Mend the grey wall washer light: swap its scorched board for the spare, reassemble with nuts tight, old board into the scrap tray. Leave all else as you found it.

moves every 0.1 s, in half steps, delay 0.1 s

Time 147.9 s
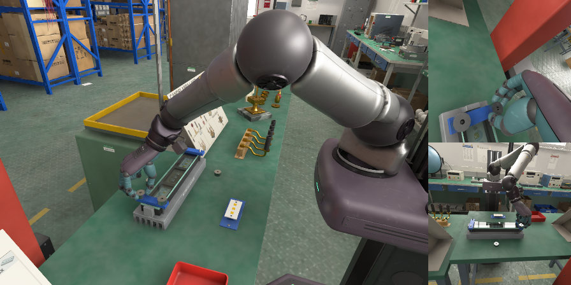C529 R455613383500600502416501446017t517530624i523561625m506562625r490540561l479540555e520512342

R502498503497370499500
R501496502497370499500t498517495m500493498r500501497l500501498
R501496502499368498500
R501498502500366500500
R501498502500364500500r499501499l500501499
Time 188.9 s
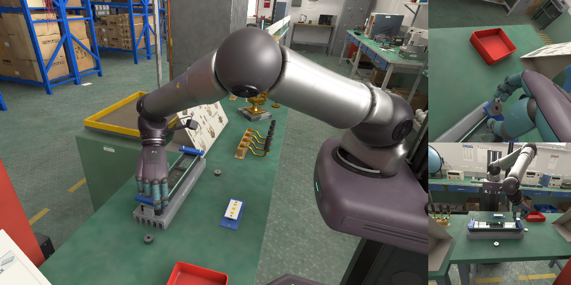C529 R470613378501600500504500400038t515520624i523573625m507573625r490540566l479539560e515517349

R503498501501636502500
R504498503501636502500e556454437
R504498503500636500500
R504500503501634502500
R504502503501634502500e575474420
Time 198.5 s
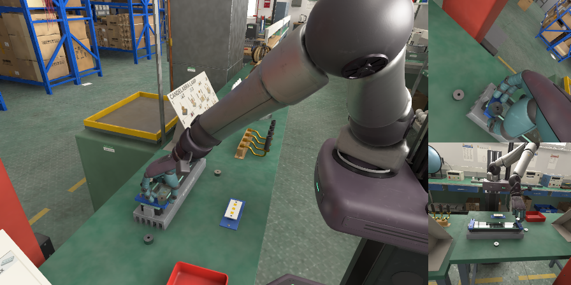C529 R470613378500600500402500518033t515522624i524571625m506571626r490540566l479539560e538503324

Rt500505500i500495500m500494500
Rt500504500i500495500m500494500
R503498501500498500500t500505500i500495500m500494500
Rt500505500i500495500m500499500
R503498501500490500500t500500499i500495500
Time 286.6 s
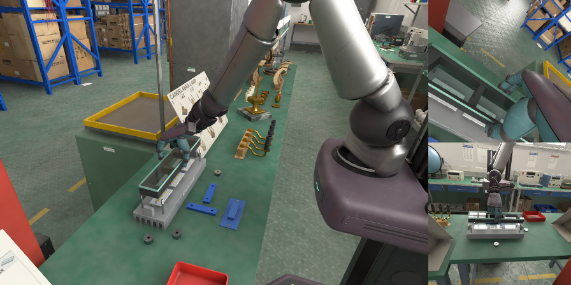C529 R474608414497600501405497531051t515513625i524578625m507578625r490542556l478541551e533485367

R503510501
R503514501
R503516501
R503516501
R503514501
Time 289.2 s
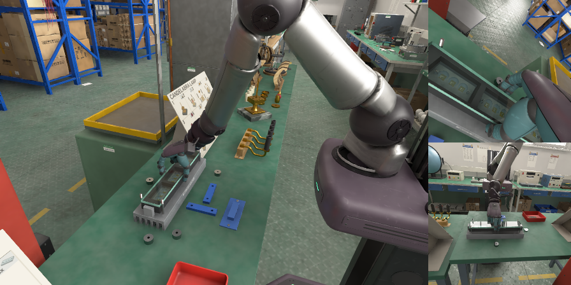C529 R474622414498600500405498531051t514513624i523578625m506578626r490542556l478541551e522497364

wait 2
R503498501t501518498i500492499m500491498
Rt500506500i500497500m500497500
Rt500499500i500501500m500501500
R503494501t500497500i500503500m500503500
R503476501t500495500i500505500m500505500e515482498
R504452500t500492500i500510500m500510500r500500503l500500503
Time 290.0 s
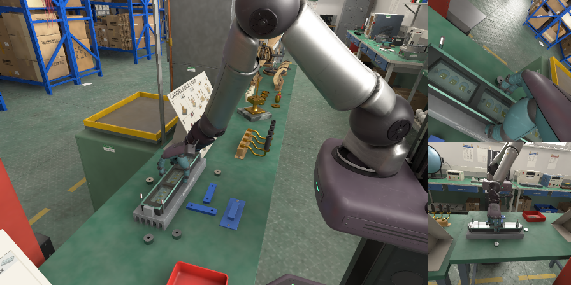C529 R474623414498600501405498531055t514510625i524580625m506580626r490542556l478541551e521499364

R521432497t501495500i500507500m500507500r500499504l500499503
R544426492t501498500r500498507l501498506
R580446483500498500500r500499504l500499504
R607474475500496500500t500501500r500500504l500500503e543464474
R624504480500492500500r500500502l500500502e516490475
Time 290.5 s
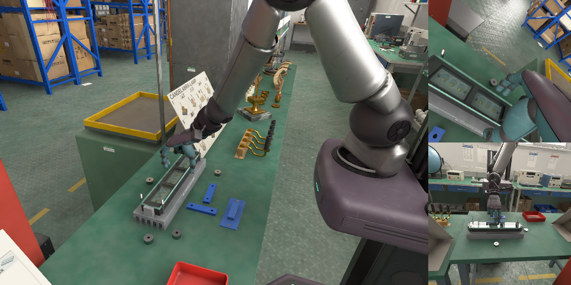C529 R480611413498600501405498531069t515505625i524588625m506588626r490541562l478540556e532487364

R622524490500490500500r500500502e488512486
R596552500r500500502e452546497
R561574503500494500500r500500502l501500501e426578502
R531582503r500499501e421590502
R513574502e435584502
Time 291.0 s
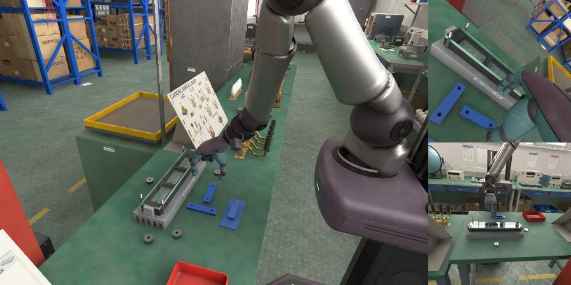C529 R501617410498600501403497526068t515505625i524588625m506588626r490541565l478540558e528492361

R505550502l500499501e459556500
Re479528500
hold
hold
hold
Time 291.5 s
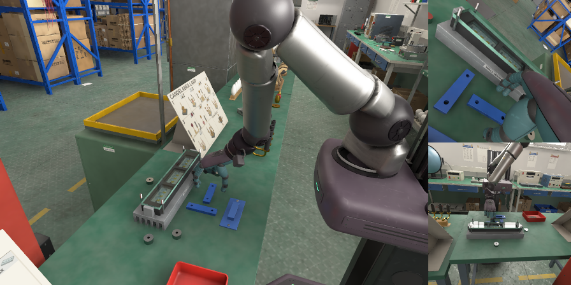C529 R503627410498600501403498525068t515505625i524588625m506588626r490540566l479539560e519503361

R500510500t500505500i500495500m500494500
R500518500t500511500i500488500m500488500
R500518500m500488500
Rt500510500i500489500m500489499
Rt500508500i500495500
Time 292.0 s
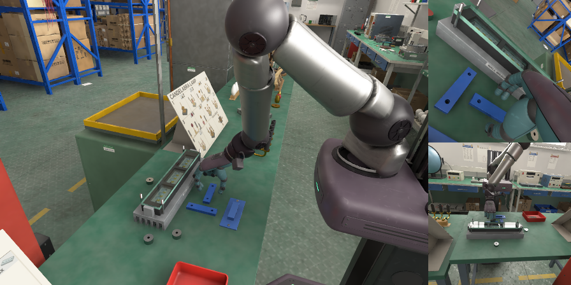C529 R502630410498600501403498525047t515515625i524577626m506577626r490540566l479539560e517505361

Rt500503500i500496500
Rt500503500
Rt500504499i500496500m500497500
Rt500501500i500499500m501500500
R503500501t500501500m500501500
R503510501m500501500
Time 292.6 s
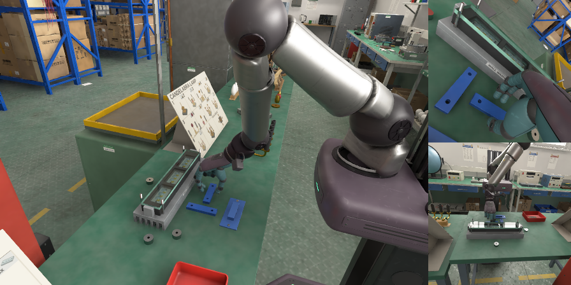C529 R502630410498600501403498525033t515522624i524571626m506571625r490540566l479539560e517506361

R501518502
R501516502
hold
R503502501
hold
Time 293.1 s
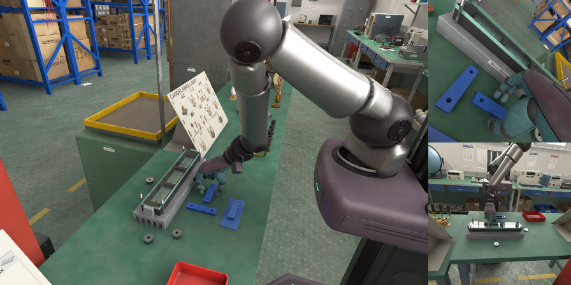C529 R502633410498600501403498525035t515522625i524572626m506572625r490540566l479539560e516508362

hold
Rt500506500i500494500m500495500
hold
Ri500494500
Rt500506500i500494500m500495500
Rt500506500i500494500m500495500
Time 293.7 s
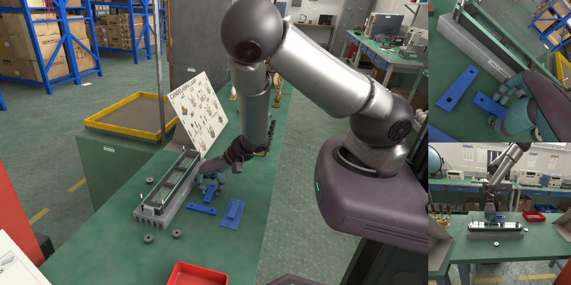C529 R502633410498600501403498525025t515526625i524565626m506567625r490540566l479539560e516508362

Rt500506499i500494499
Rt500504499i500498499m500495500
Rt500502499m500495500
R503502501498500501500t500504499i500499500m500500499
Rt501509498i499496499m500499499r500500499l500500499
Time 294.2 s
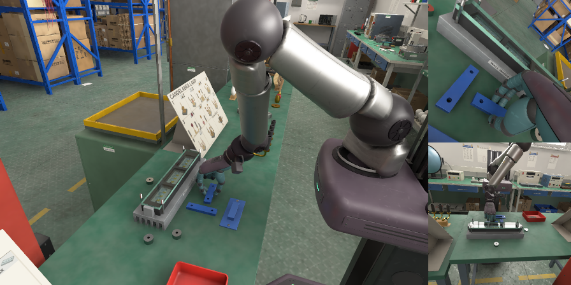C529 R502633410498600501403498525019t515527625i524561625m506561626r490540566l479539560e516508362

Rt501514497i499494499m500497498r500500497l501500497
Rt501516496i499493498m500494498
R501492502r500500497l501501497
R501476502i499492498r500500497l501501497
R501448502t502514496e535448492
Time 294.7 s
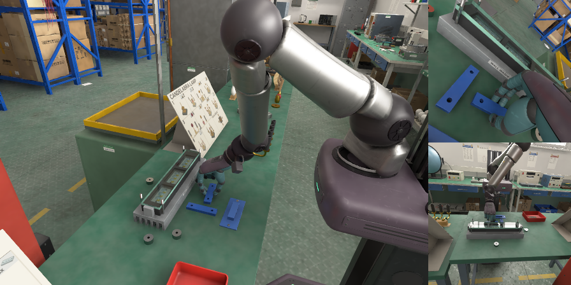C529 R502632410498600500403498525017t514529624i524561626m507562625r490540562l479539556e516508362

R501420502r500500497l500500498e558416493
R495404512500486500500r500500497l500500498e570400516
R487400530500464500500e568406549
R476416556500438500500r500501498l500501498e544438579
R469442576500418500500e507484599
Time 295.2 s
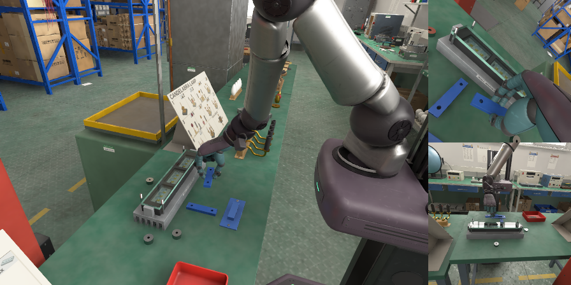C529 R500615412497600500401497513017t515529624i524561626m507562625r490540558l479540553e527492364

R464466588500404500500e476524605
R464480593500398500500i498492497r499501499l500501499e461550606
R465484595500394500500e457566604
R467484594499394498500
R467484589499398498500r500501499
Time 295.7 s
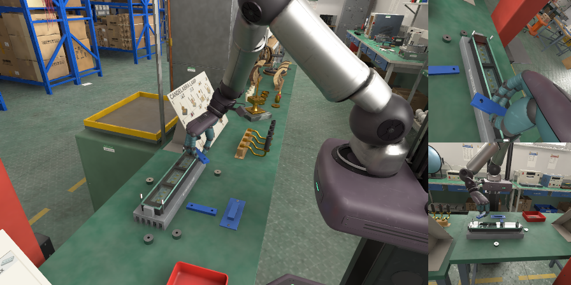C529 R492608431498600499417497445017t515529624i524561626m507562625r490541557l478541551e524495385

R467486585499402498500
R472496573500418500500
R479512553500440500500
R487520530500464500500
R495516512500482500500
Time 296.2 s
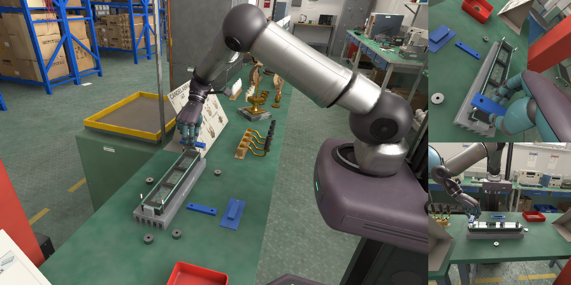C529 R485608446500600498464498407017t515529624i524561626m507562625r490542556l478541551e518511403

hold
hold
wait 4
R500498500
hold
hold
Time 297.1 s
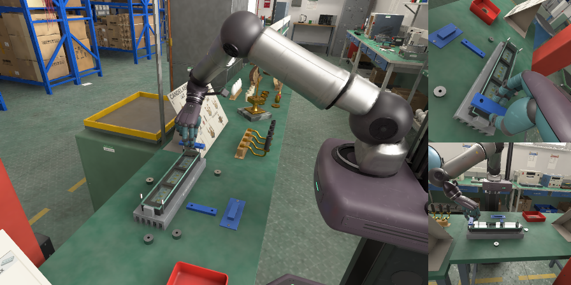C529 R485609447500600498469498405017t515529624i524561626m507562625r490542556l478541551e517515405

R502498499t503513496m499493497r500501499
hold
hold
R503500496500504500500
R503502496500508500500
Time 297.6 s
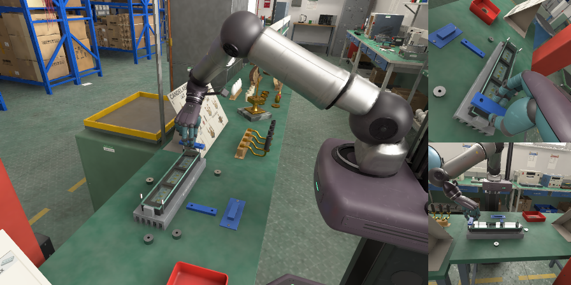C529 R484609447500600498468498405017t516529624i524561626m506561625r490543556l478541551e517515405

R503504496
R502508499
R502512499
R502512499
R502508499499500503500t501514497m500495498
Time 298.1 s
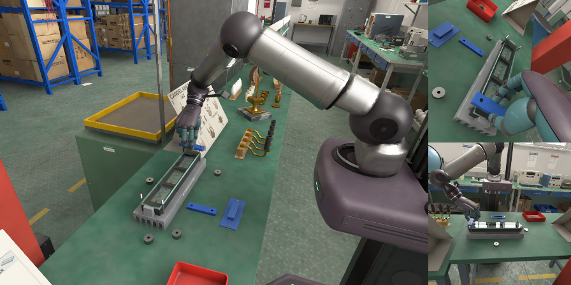C529 R485611447500600498465498406017t516529624i524561625m506561625r490543556l478541551e517515405

hold
hold
R502498499500500500500
hold
hold
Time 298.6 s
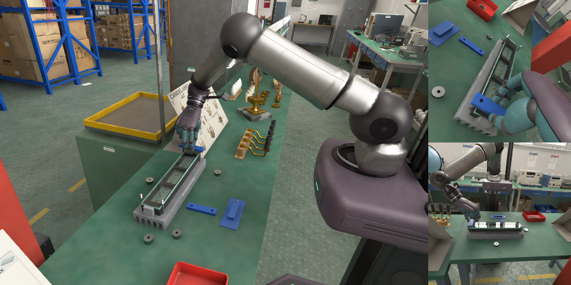C529 R485612447499600497465497406017t515529625i524561625m506561625r490543556l478541551e517515406

R502506499
R502512499
R502518499500498500500
R503518501
R503514501
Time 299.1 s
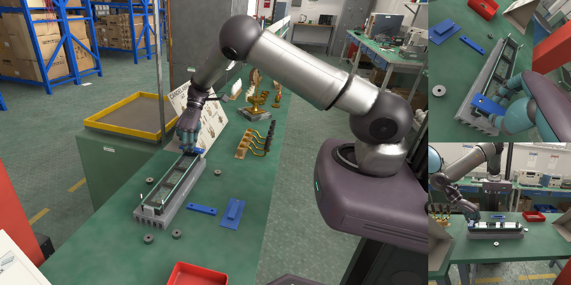C529 R485614447499600498466497406017t515529625i524561625m506561625r490543556l478541551e516516406

hold
hold
R502498499
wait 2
Rt500507498i500496499m500497499
Rt499500500i500499500m500499500
Rt500498500i500502500m500502500
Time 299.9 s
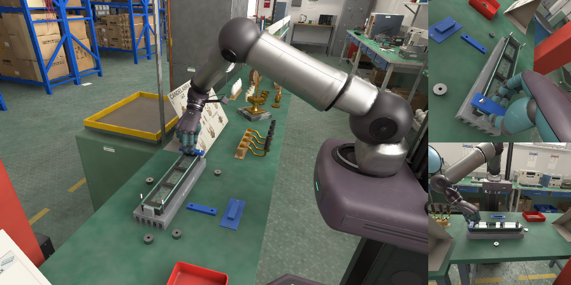C529 R485616447499600498466497406018t515528625i524561626m507562625r490543556l478541551e516518406

R502494499t500496500i500504500m500504500
R502474499t501492500i500511500m500510500r500499502l500499502
R504454491t501493499r500498506l501497503
R509448463t500497500r500499504l500498505
R516460430500498500500r500499503l500499503
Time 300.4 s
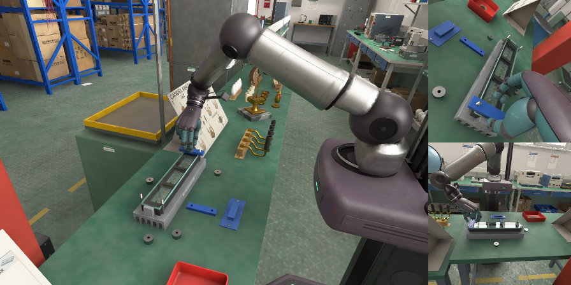C529 R485611446499600498466497406036t515520625i524571626m507571625r490541559l479539553e517515405

R522490399500496500500r500499505l500500502
R526518385t500501500l501500502
R529540379500496500500r500500504
R528546377r500500502
R528548377500496500500l500500502
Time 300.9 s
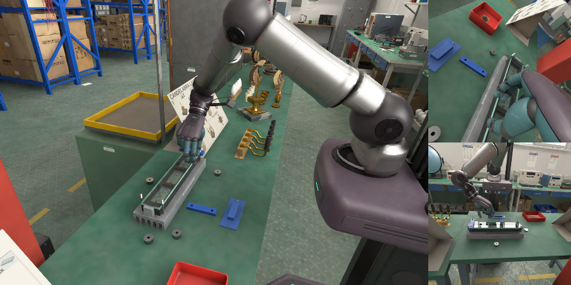C529 R489612424499600498468498405036t515521625i524572626m507572625r490540565l479539557e517506391

R528548377
R529548379500496500500
R528548382l500500501
R524544402
R519540428499498498500
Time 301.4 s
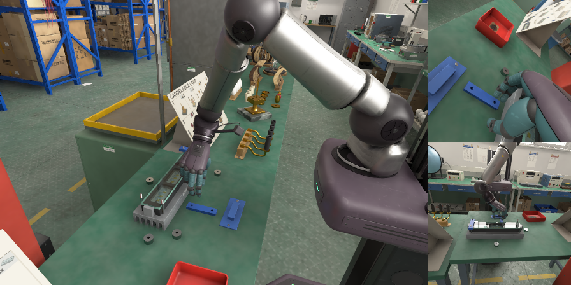C529 R495623399499600498470498405036t515521625i524572626m507572625r490540566l479539559e517503377

R512526459
hold
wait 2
R503500501
hold
hold
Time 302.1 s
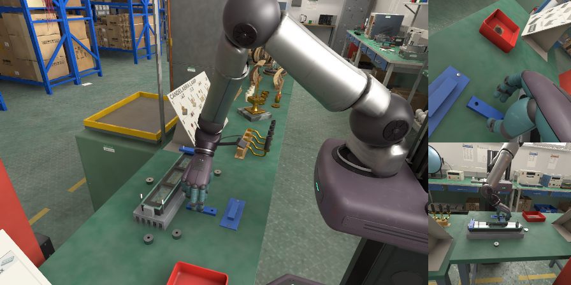C529 R496627391500600498471498404036t515521625i524572626m507572625r490540566l478539559e517504373

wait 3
R502510503
R504520503
R504528503499498503500
R504528503
R504520503
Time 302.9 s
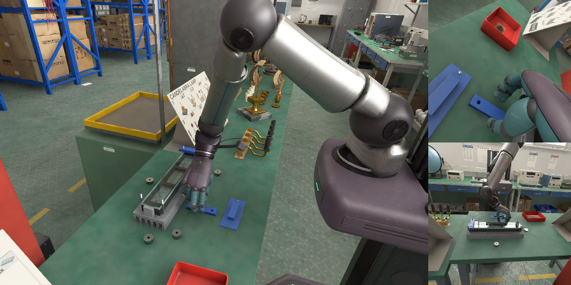C529 R496630391500600498471498404036t515521625i524572626m507572625r490540566l478539559e515506374

hold
hold
hold
Rt500506500i500494500m500495500
hold
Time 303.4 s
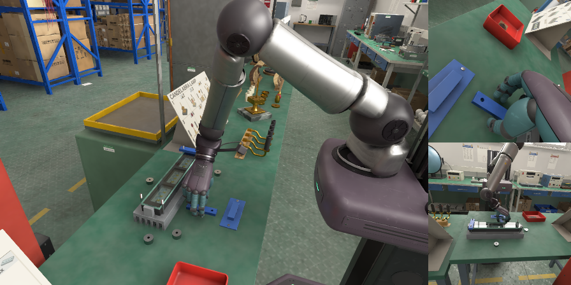C529 R497633392499600498472497404036t515521625i524572626m507572625r490540566l478539559e514508375

R503500501500500500500t500506500i500494500m500495500
Rt500506500i500494500m500495500
Rt500506500i500494500m500495500
Rt500506500i500493500m500495500
Ri500498499m500495500
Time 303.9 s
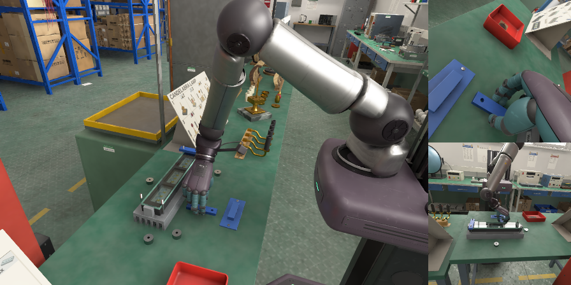C529 R497633392499600498472498404020t515528625i524563626m507564625r490540566l478539559e514508375

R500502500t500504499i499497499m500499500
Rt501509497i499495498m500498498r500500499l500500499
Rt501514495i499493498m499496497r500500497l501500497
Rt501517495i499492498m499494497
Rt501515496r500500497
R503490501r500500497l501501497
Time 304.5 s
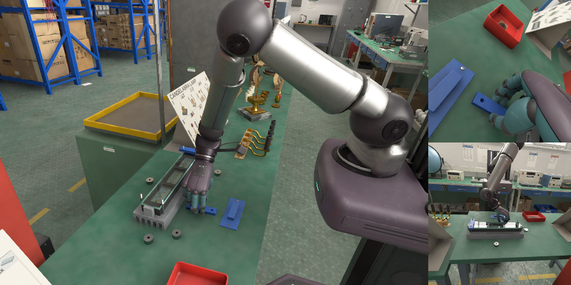C529 R496633392499600498472498404017t515530624i524562626m506563625r490540563l479539557e514508375

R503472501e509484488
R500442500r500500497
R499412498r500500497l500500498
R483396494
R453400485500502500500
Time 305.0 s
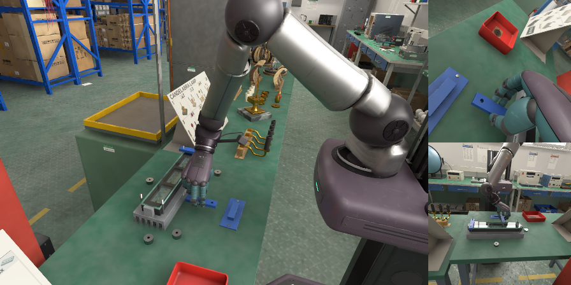C529 R496623391499600498472497404016t515531624i524561626m506562625r491540559l479540553e518503373

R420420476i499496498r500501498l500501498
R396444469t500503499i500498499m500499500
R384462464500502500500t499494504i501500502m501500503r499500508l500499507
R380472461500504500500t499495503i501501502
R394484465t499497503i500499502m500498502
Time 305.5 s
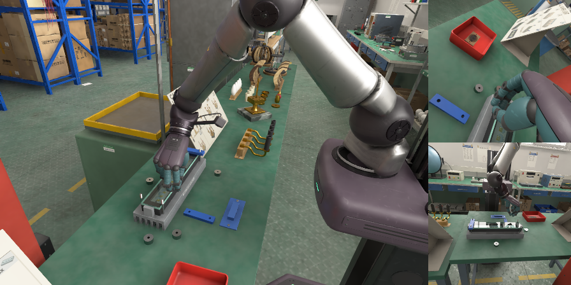C529 R477609386499600498471498404000t515541623i524555625m506557625r490540561l479539555e523496367

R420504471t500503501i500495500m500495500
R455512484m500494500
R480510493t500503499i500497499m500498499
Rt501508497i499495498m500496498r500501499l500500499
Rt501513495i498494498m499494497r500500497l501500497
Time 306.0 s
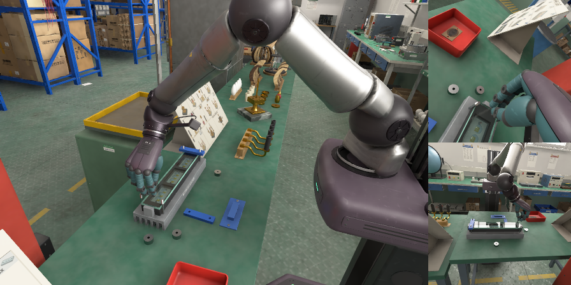C529 R463609381500600498469498405000t515541625i524551625m506552625r490540566l479539559e519502365

Rt501510497i499495498m499495498
R512494500t501506498i499498499m500498499
R526484497t501495500i501507500m500508500r500500501l500500501
R556484494t500483501i501517501m501518501r500500502
R590494489500502500500t500479501i501518501m500520501l500500503
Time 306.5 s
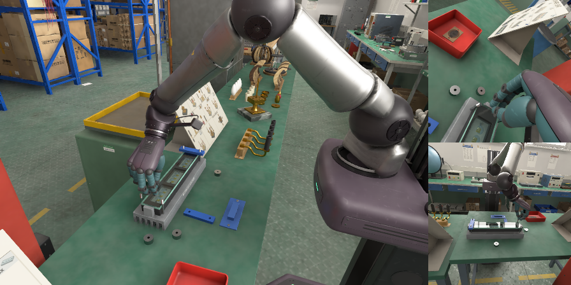C529 R465608381499600498469498405000t515542624i524553625m506555624r490540564l479539557e520501365

R615516493i499516500r500500502
R625534506500504500500m500506500
R615554521500506500500
R594572530500506500500i500501500
R568582528499506498500
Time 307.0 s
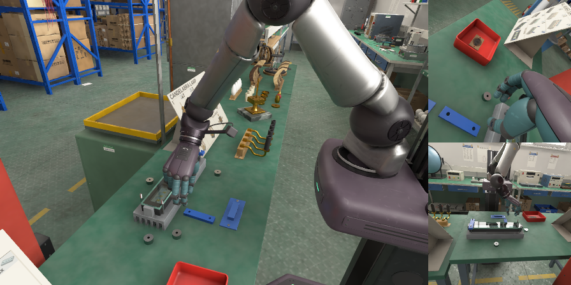C529 R488614381498600498466498406035t515522625i523572625m506572625r490540566l479539560e525494364

R541580521
R522562511
R509536504
hold
hold
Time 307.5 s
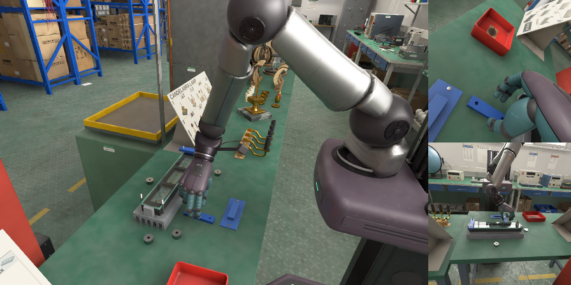C529 R495627385499600498465498407035t515522625i524572626m506572625r490540566l479539560e518502370

hold
hold
R503510501
R503520501
R503528501
R501528502499498503500
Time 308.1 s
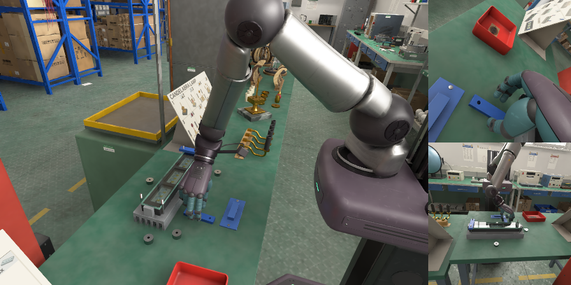C529 R495630384499600498465498406035t515522625i524572626m506572625r490540566l479539560e517503370

R501520502
hold
R503502501500500500500
hold
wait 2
Rt500506500i500494500m500495500
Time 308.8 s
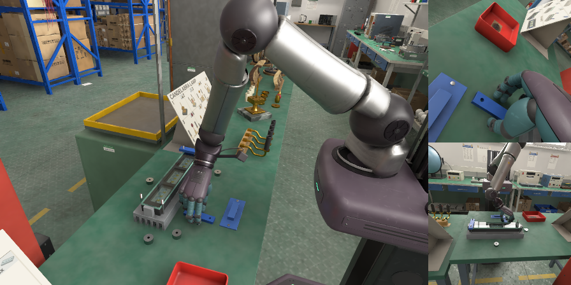C529 R495633385499600498465497406035t515522625i524572626m506572625r490540566l479539560e516506371

hold
Rt500507500i500494500m500495500
Rt500507500i500494500m500494500
Rt500506500i500494500m500495500
Rt500506500i500494500m500494500
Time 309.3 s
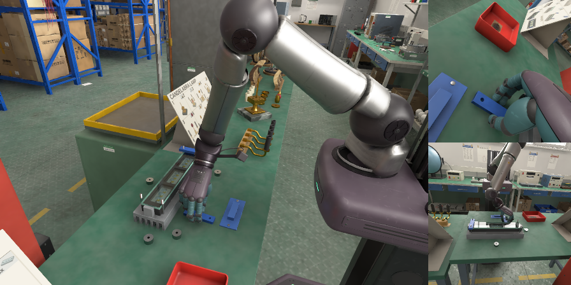C529 R495633385499600498465498406022t515528625i524564626m506565626r490540566l479539560e516506371

Rt500502499i500499499m500494499
Rt501506498i499497499m500498499
Rt501512497i499495498m500497498r500501498l500500498
Rt502517495i499493498m499496497r500500497l501500497
R503490501t502517495i499493498m499494497
